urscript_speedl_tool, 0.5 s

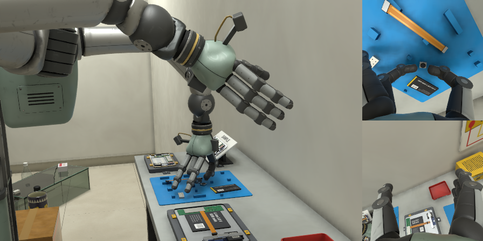R 149 110 767, 85 50 15, -2 33 -95, 126, tips 0 -75 145, 23 74 147, 0 74 147, -23 74 147. L 48 433 1224, -1 100 0, 62 0 78, 19, tips 0 19 129, 23 -102 129, 0 -18 131, -23 -103 129. Base. Camera 1298, -1 20 98, 100 4 0

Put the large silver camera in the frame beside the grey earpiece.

speedl(in_tool([0.000, 0.000, 0.000, 0.00, 0.00, 0.00]), a=5) # right
rq_move(0) # right
set_thumb([0.000, 0.000, 0.000]) # right
set_index([0.000, 0.000, 0.000]) # right
set_middle([0.000, 0.000, 0.000]) # right
set_ring([0.000, 0.000, 0.000]) # right
speedl(in_tool([-0.001, 0.000, 0.015, 0.00, -0.01, 0.00]), a=5) # left
rq_move(216) # left
set_thumb([0.000, 0.000, 0.000]) # left
set_index([0.000, 0.000, 0.000]) # left
set_middle([0.000, 0.000, 0.000]) # left
set_ring([0.000, 0.000, 0.000]) # left
set_base([0.000, 0.000, 0.000])
